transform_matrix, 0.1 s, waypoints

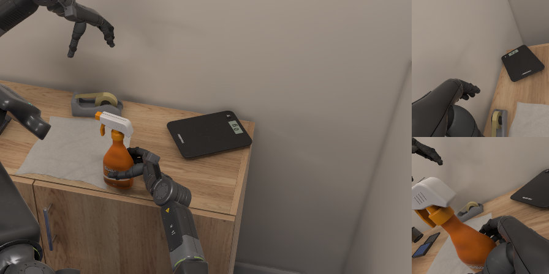R 456 136 872, -56 76 -34, 80 60 0, 72, tips 15 3 124, 21 90 125, 4 90 125, -12 90 122, -27 92 108. L 503 371 1087, 0 0 -100, -100 0 0, 96, tips 15 12 123, 21 -106 124, 4 -106 125, -13 -107 122, -28 -104 102. Camera -88 -942 1990, 46 61 -64, 82 -56 6
right matrix: -0.203 0.804 -0.559 0.456 0.275 0.595 0.755 0.136 0.940 0.000 -0.342 0.872; gripper: 0.072; thumb: 0.015 0.003 0.124; index: 0.021 0.090 0.125; middle: 0.004 0.090 0.125; ring: -0.012 0.090 0.122; little: -0.027 0.092 0.108
left matrix: 0.001 -1.000 -0.002 0.503 -1.000 -0.001 -0.002 0.371 0.002 0.002 -1.000 1.087; gripper: 0.096; thumb: 0.015 0.012 0.123; index: 0.021 -0.106 0.124; middle: 0.004 -0.106 0.125; ring: -0.013 -0.107 0.122; little: -0.028 -0.104 0.102

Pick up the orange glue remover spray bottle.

right matrix: -0.212 0.801 -0.560 0.457 0.278 0.598 0.751 0.137 0.937 0.004 -0.350 0.872; gripper: 0.060; thumb: 0.015 0.008 0.124; index: 0.021 0.082 0.125; middle: 0.004 0.084 0.125; ring: -0.012 0.084 0.122; little: -0.027 0.081 0.109
left matrix: 0.001 -1.000 -0.001 0.503 -1.000 -0.001 -0.001 0.372 0.001 0.001 -1.000 1.087
